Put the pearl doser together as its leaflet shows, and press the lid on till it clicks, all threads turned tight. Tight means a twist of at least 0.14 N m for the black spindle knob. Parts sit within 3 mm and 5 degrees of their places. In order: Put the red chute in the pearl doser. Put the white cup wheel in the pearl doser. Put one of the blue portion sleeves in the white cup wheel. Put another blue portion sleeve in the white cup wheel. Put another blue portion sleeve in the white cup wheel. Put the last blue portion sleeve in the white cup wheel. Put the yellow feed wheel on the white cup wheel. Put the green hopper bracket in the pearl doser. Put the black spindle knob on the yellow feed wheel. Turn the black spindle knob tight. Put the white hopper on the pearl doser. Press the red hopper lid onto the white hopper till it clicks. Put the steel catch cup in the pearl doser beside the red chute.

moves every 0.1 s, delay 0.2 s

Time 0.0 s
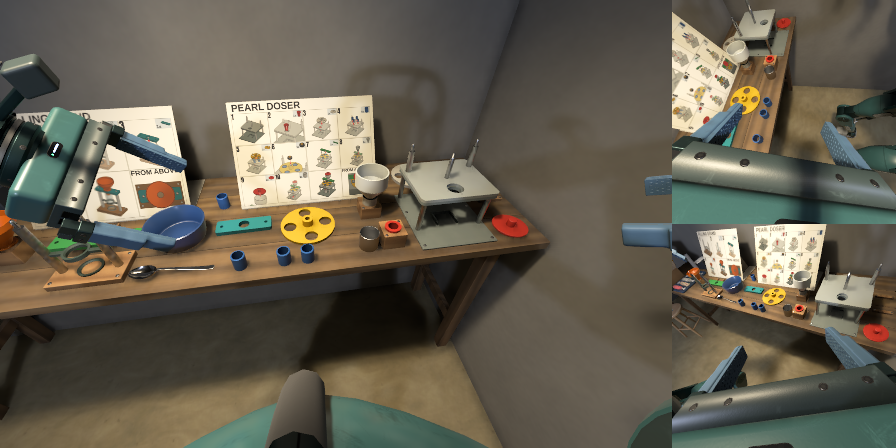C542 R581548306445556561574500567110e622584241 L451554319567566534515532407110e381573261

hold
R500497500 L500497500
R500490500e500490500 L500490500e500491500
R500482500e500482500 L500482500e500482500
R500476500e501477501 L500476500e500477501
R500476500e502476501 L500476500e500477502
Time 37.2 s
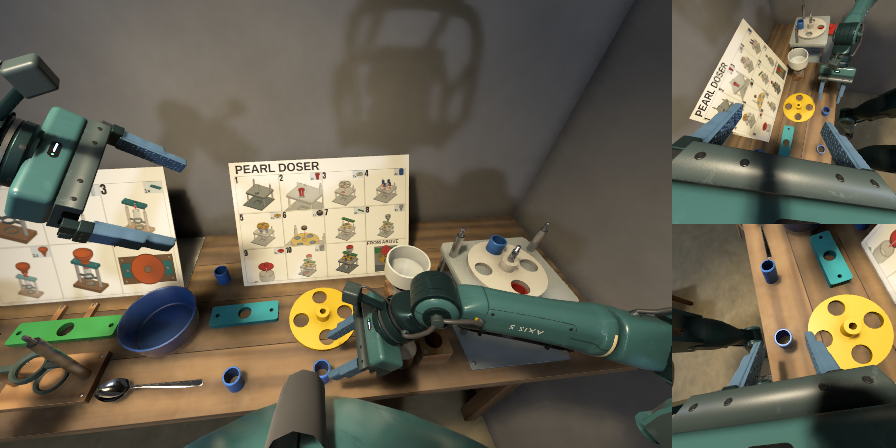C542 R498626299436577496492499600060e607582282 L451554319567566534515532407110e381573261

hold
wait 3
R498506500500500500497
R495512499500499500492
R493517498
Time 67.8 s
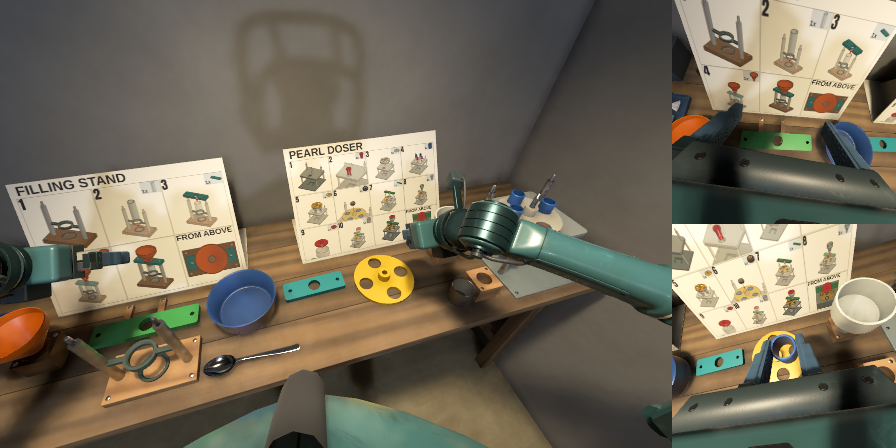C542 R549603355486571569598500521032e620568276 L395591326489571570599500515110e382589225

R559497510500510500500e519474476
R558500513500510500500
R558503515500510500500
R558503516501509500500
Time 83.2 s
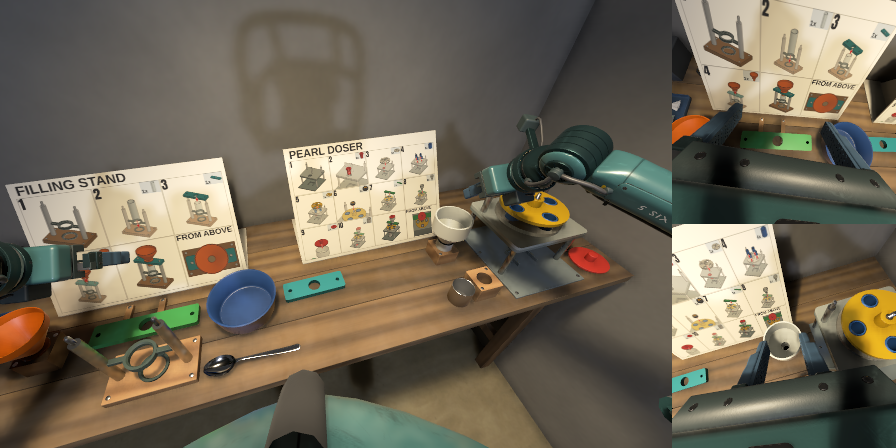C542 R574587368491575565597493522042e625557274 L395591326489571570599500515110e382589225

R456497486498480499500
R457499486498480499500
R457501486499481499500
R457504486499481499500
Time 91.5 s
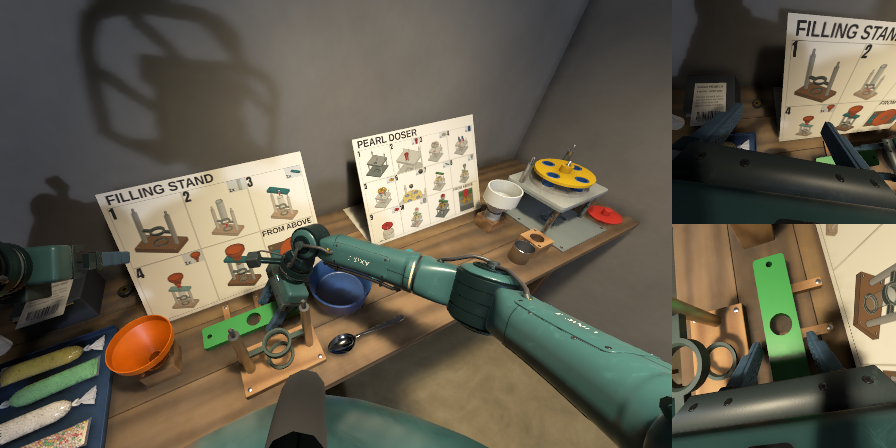C542 R461642327452584475456501590061e553585303 L395591326489571570599500515110e382589225

hold
hold
hold
hold
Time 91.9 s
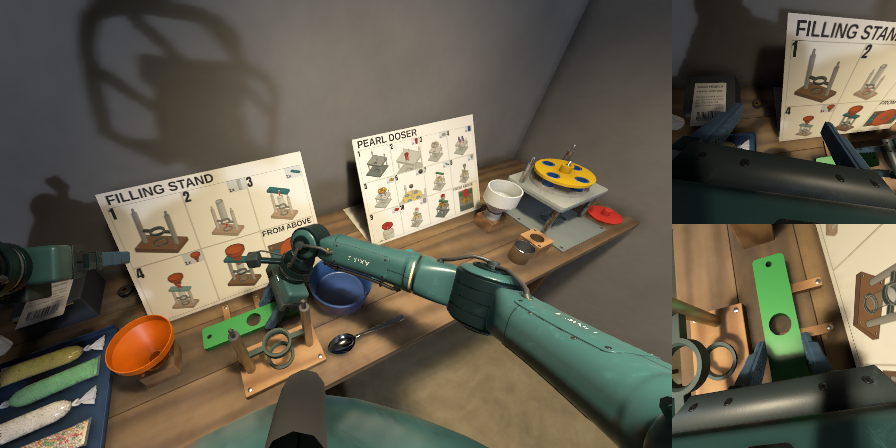C542 R461642327452584475456501590047e553585303 L395591326489571570599500515110e382589225

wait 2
R500492500 L495501498499496498497
R502482502500501500500 L490501496497491495493
R506468506500506500500 L487502496496487493500
R511458510500512500500 L487505496495485492497
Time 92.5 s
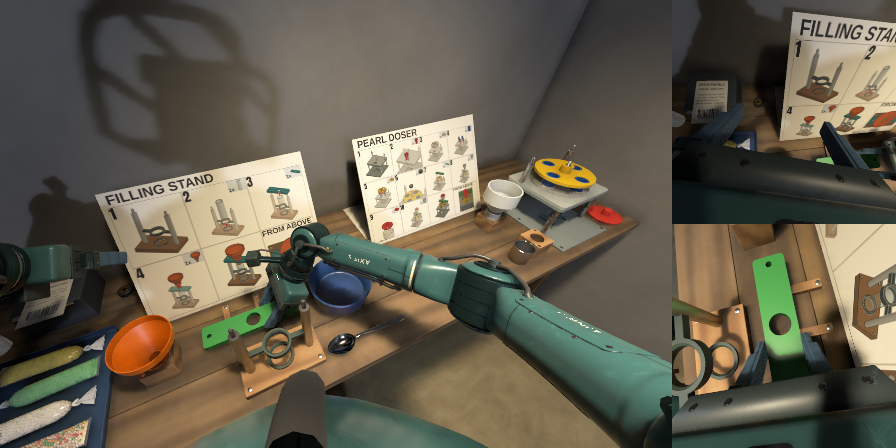C542 R462640327452584476456501590046e553584304 L394592326488572569598498519103e382589225

R514451512500515501500 L487507498494484492500
R516450513500516501500 L487508499494484492496
R516450513499516500500 L488508501495484492500
R516450513499516500500 L490509502495484492496
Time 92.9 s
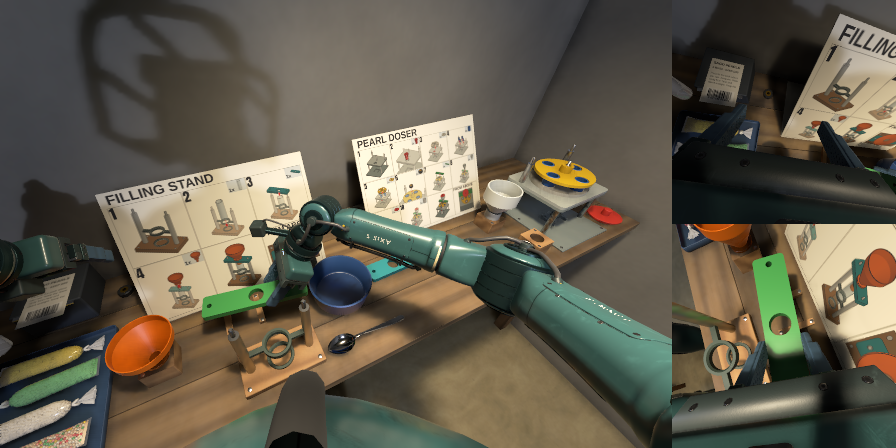C542 R466622331448584485472500596046e562579307 L388594325483578560591489540096e383590229

R515449514500516500500 L490510503495484492500e499497514
R516449514500516500500 L491511504495484492496e494491511
R516449513499516500500 L491511504494484492500e492488510
R516450513499516501500e510480504 L492512504494484492496e493488511
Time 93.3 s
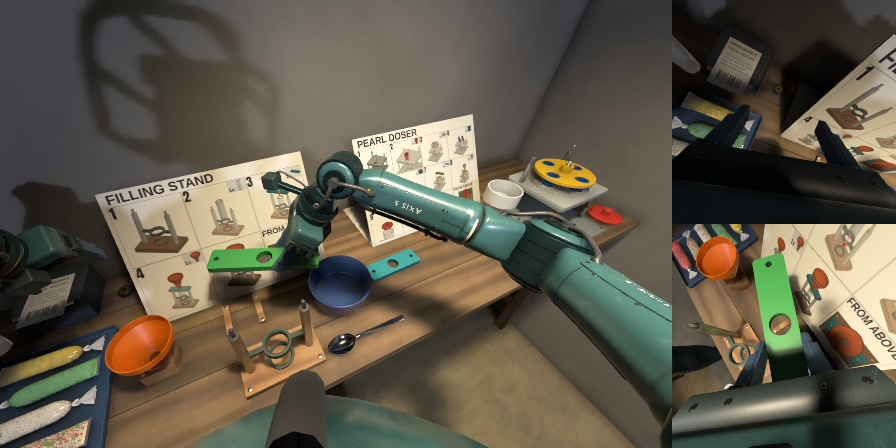C542 R473601337446584498496500600046e571570310 L384598326480585549578483561088e383590234

R517450514500516500500 L493513505495485492500e495490511
R518450513500516500500 L493513506495485492496e496491512
R522453511500517500500 L493513507495484491500e497492513
R527458509500518500500 L493513507495484491496e498493514
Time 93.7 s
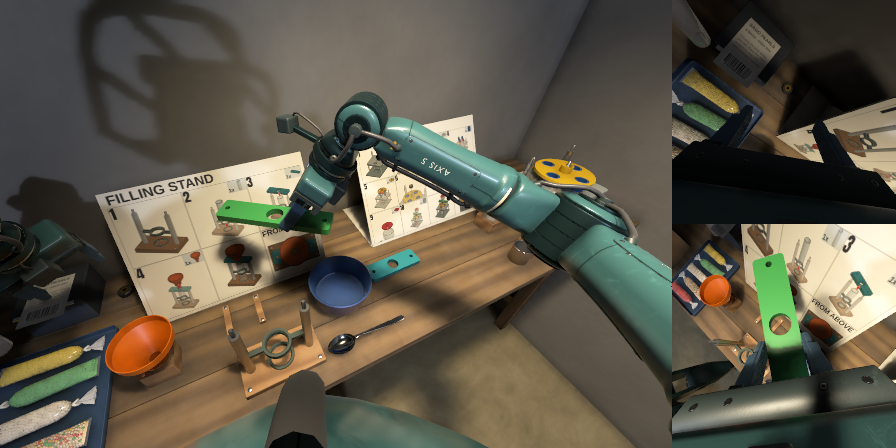C542 R480580343447584510520500598046e575561312 L381603328481591538560480578080e380585239

R533466505500518500500 L494513507495484492500e502498516
R538473501500518501500 L494513507495484492496e506502517
R545483497500518500500 L495514508495484492500e505500517
R550491494499517500500 L495514508495484492497e503496516
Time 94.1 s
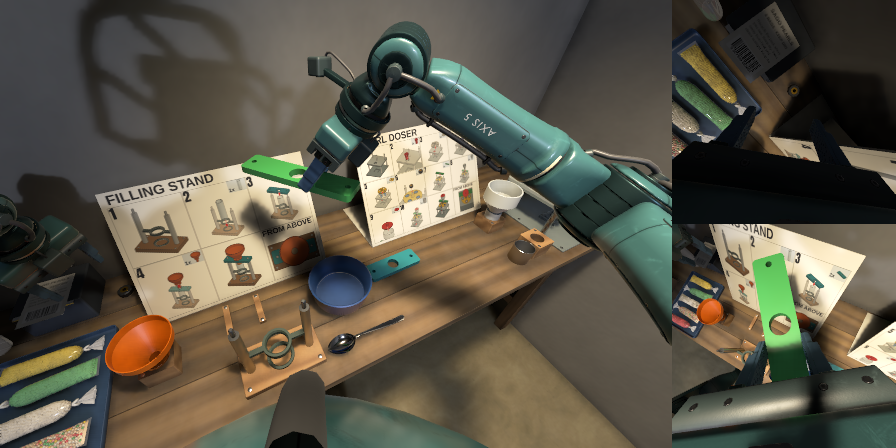C542 R492563346451584524545500589046e582552312 L378609331486595526537481591072e380583245

R552499491499517500500 L495513508495485492500
R553504489500516500500 L495513508495485492496
R552506488500516500500 L495514508495484492500
R549506489499515500500 L495513509495484492496
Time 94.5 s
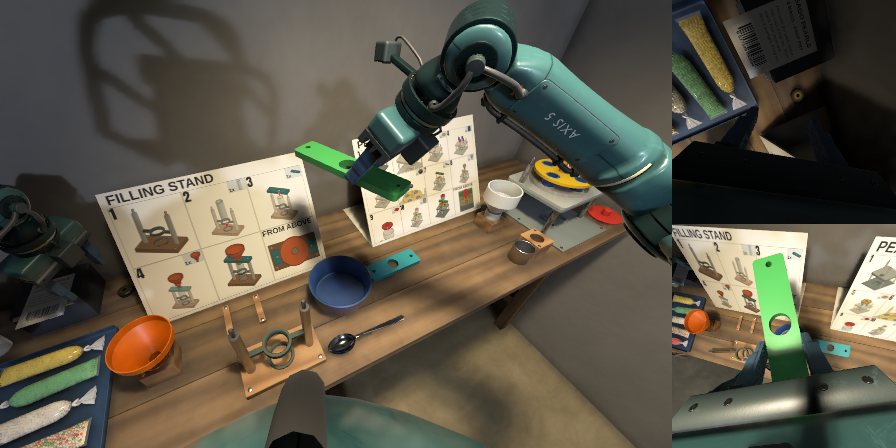C542 R513560344459584536566501575046e597550305 L376615334493598516513485598065e382582253

R538505491499511499500 L496514509495484492500
R524504494500507499500 L496515510495484492496
R511502497 L496518514495485492500
L496519519496487493500
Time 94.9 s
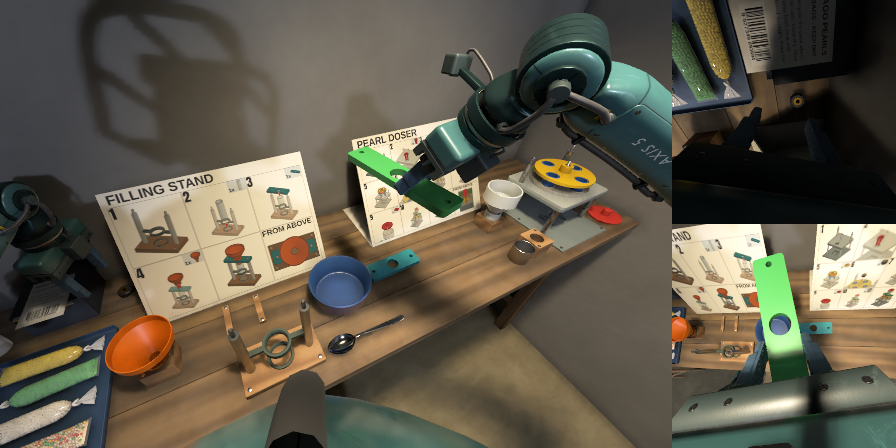C542 R531562339466584543579501561046e612551293 L374621338502600507489493599057e386582261

L497517519497491496500
L499513515
L500507508500499500500
L500503503
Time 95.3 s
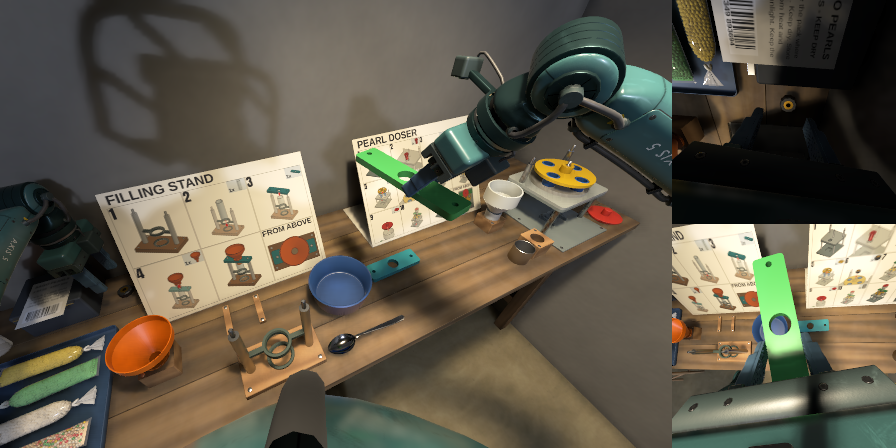C542 R533563339467584543580500560046e614550291 L373628345510599502472501596057e392579272

L499500501
hold
L500501500500500500497
L501506500
L502513501501500500496
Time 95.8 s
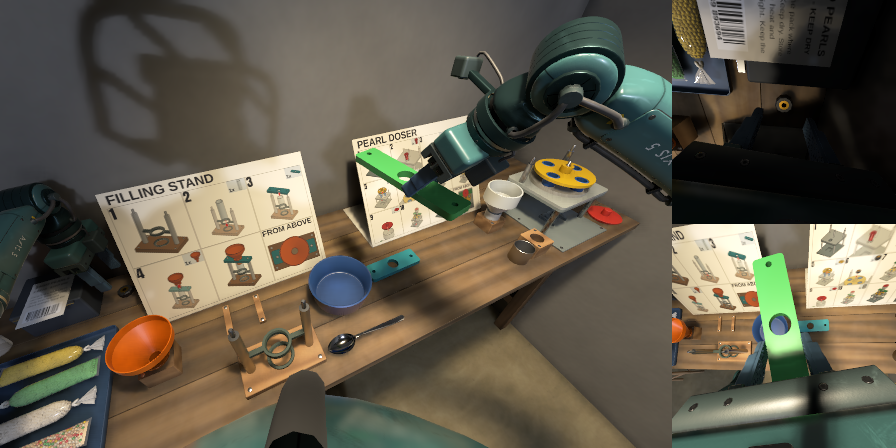C542 R533563339467584543580500560046e614550291 L373629347510599503472500596057e394578275

L502520501
L502523501500500500497
L502522500
L501518500
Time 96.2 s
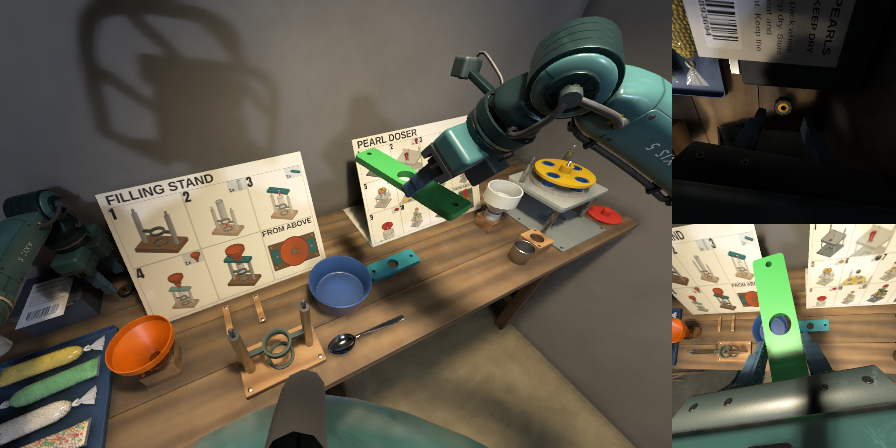C542 R533563339467584543580500560046e614550291 L373634347510599503472500596050e394579275

L501515500
L501512500
L500507500
L500503500500500501497
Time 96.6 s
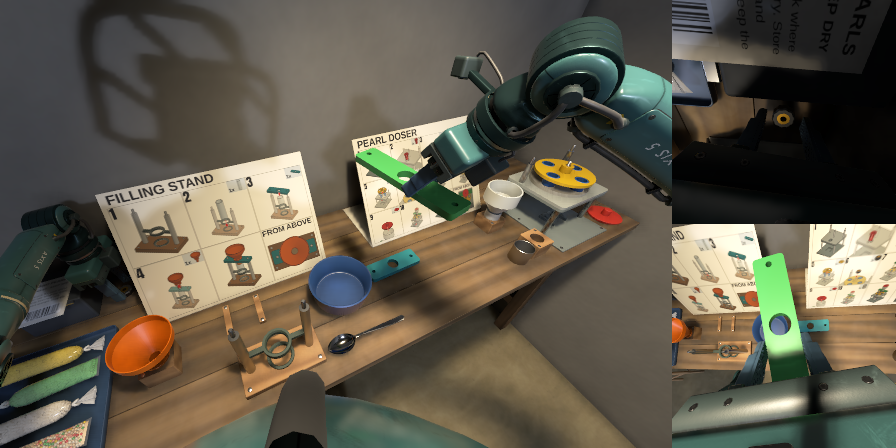C542 R533563339467584543580500560046e614550291 L374642347510599503472500596047e397580276

L500500500501500501497
L500500500500500500475
hold
hold
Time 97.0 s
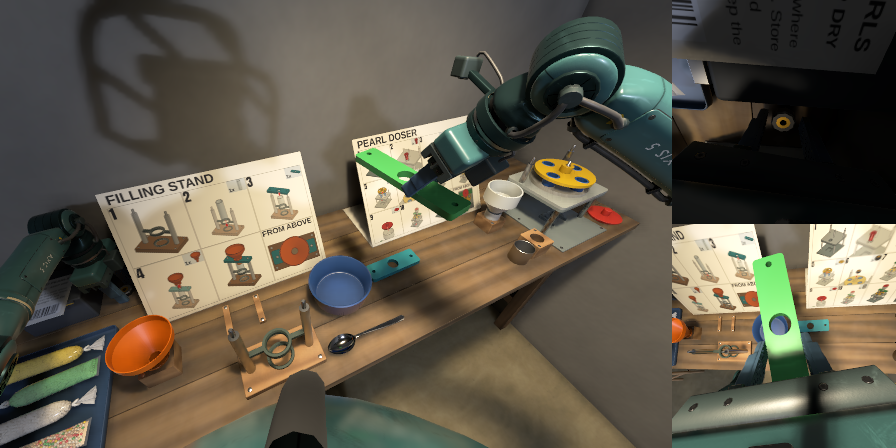C542 R533563339467584543580500560046e614550291 L374644347509599503472499596044e397581276

hold
hold
hold
L501493496
L503483493
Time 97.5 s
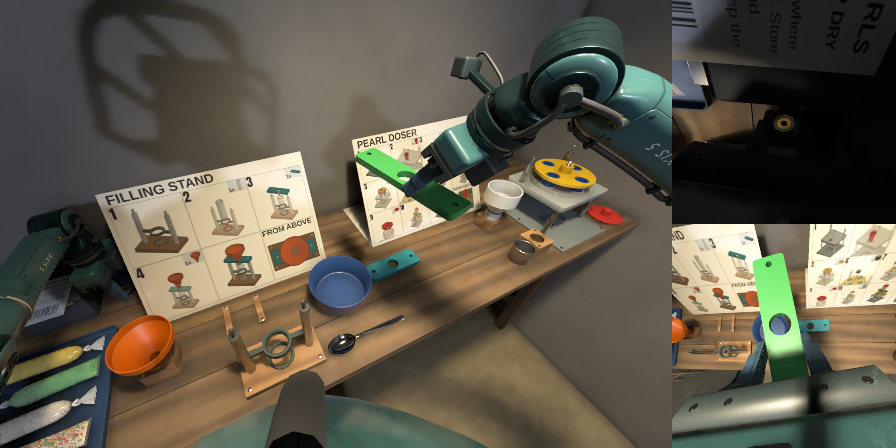C542 R533563339467584543580500560046e614550291 L374644347510599503472500596029e397580276

L504470489
L505459489e488503483
L503450492
L501445497e486483498
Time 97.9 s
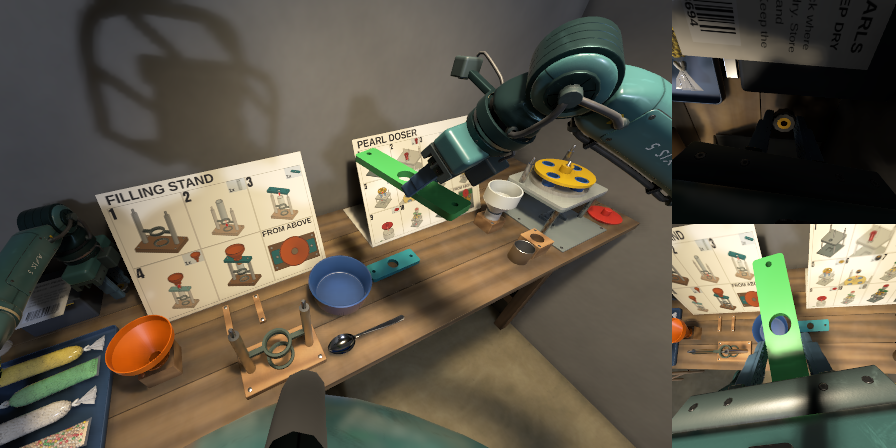C542 R533563339467584543580500560046e614550291 L375637345510599503472500596029e394582271

L500442500e484474501
L500442500e483469502
L502443500e484466502
L506445499500502500500e485465501
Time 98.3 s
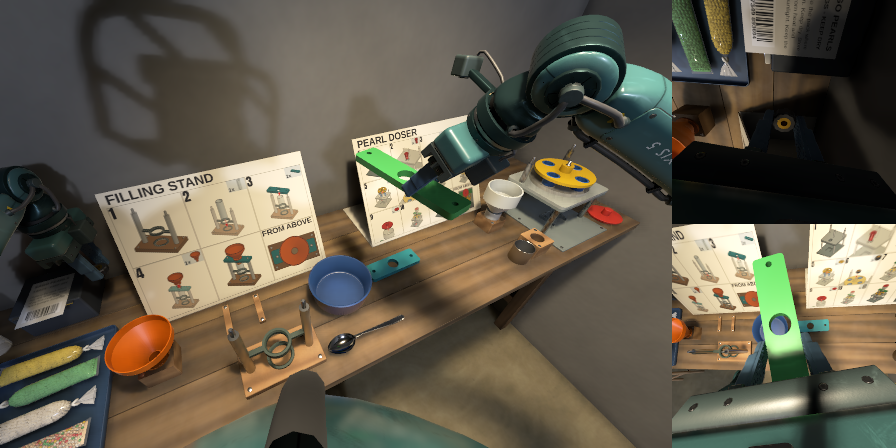C542 R533562339467584543580500560046e614550291 L376615343509599503472500596029e388576269

L520454498500506500500e488471499
L536466497500509499500e491477499
L548482497500512499500e494484499
L554493497500514499500e497488501
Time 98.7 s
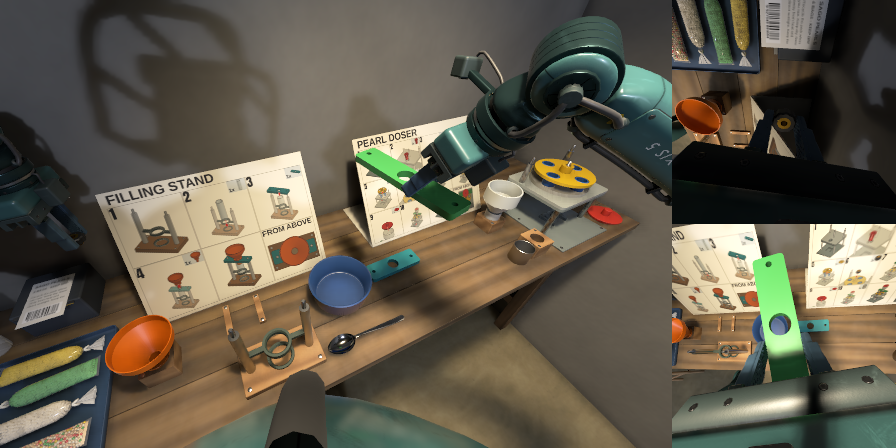C542 R533563339467584543580500560046e614550291 L379593342509600503476499597029e382563270

L557499496500515499500e500489505
L558500496500515499500e502487508
L558501496500516499500e505489511
L558501497500515499500e510493516
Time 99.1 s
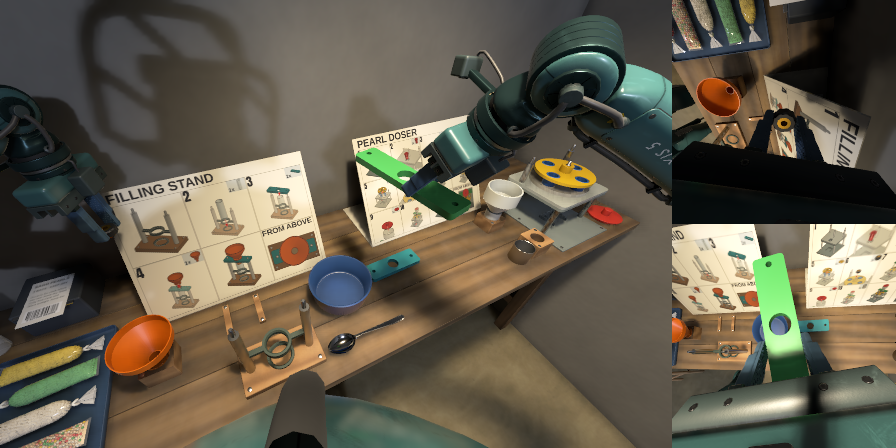C542 R533563339467584543580500560046e614550291 L401588340510600501494499600029e380557270

L557500501500514499500e515494521
L556500506500512500500e521496526
L554500515500509500500
L552500523500505500500
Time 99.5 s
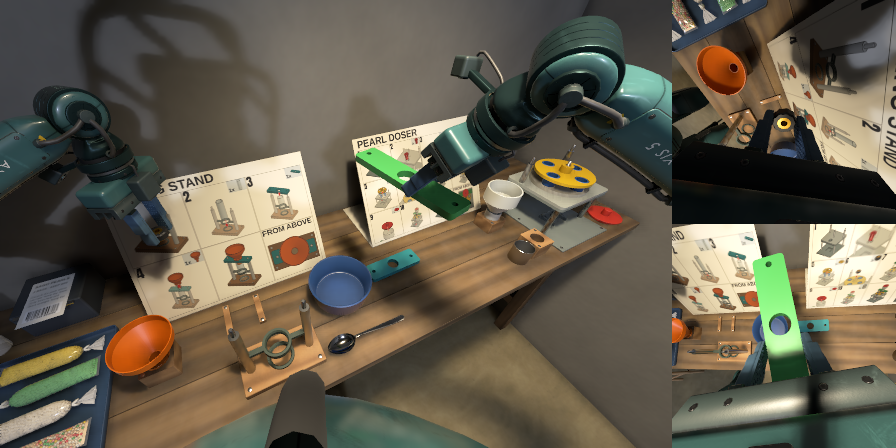C542 R533563339467584543580500560046e614550291 L425588339510599499516500599029e384554276

L548500530500502499500
L545499534
L544499535501500500500
L545500536
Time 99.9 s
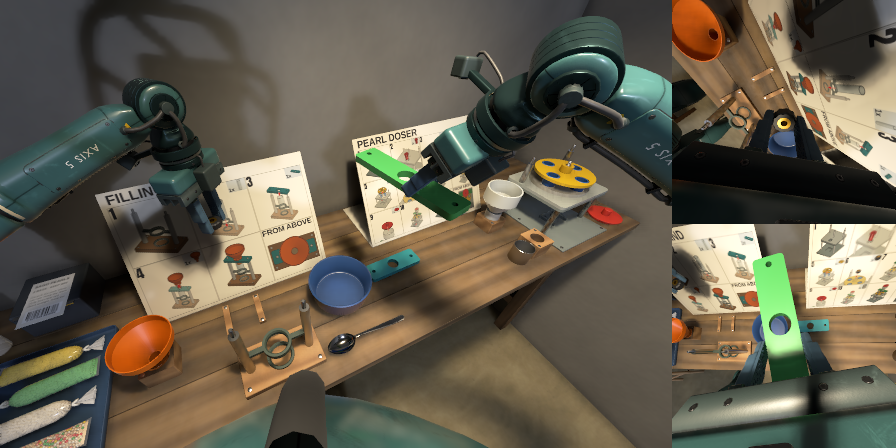C542 R533563339467584543580500560046e614550291 L447588348510599497525501597029e398553290

L544500535
L540500533
L531499525
L520500517
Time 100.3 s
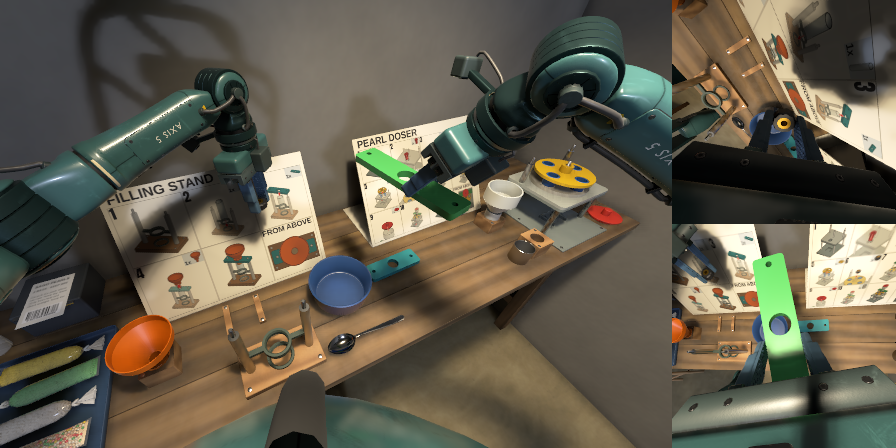C542 R533563339467584543580500560046e614550291 L465588362510599497525501597029e420549302

L509500509
L502500503
hold
hold
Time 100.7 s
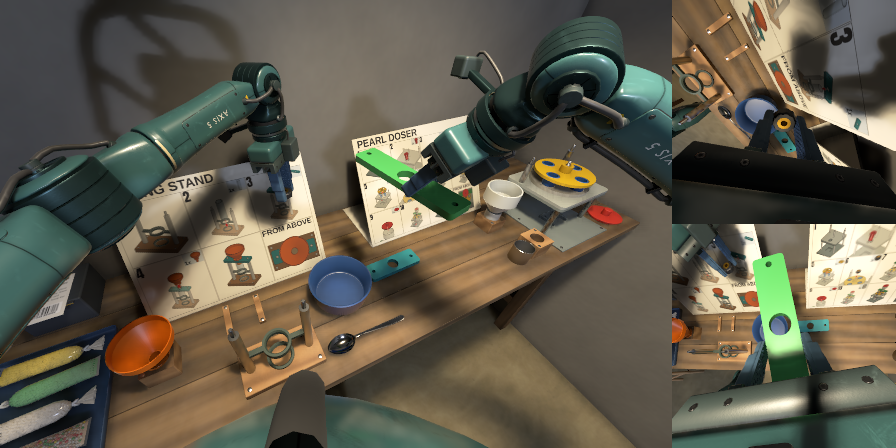C542 R533563339467584543580500560046e614550291 L475588370510599497525500597029e435545305

hold
B501499500
B502496499
B503493497
B504491496
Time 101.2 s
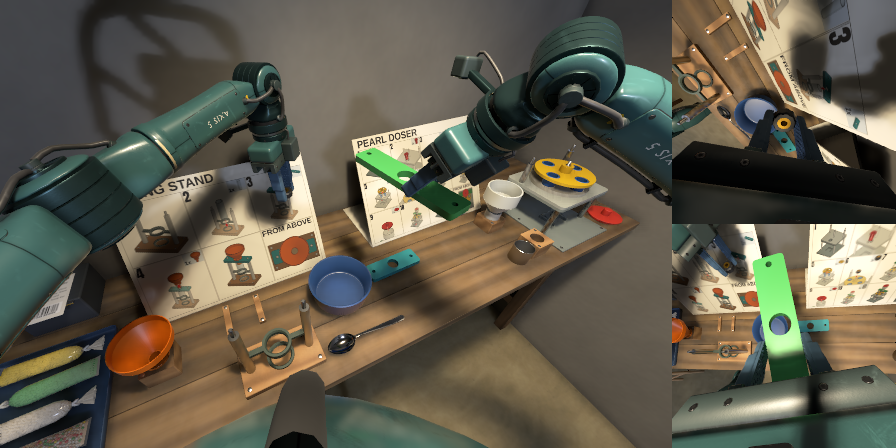C542 R533563339467584543580500560046e614550291 L475588370510599498525500597029e435545305

B505489496
B506486495
B508483494
B509481493
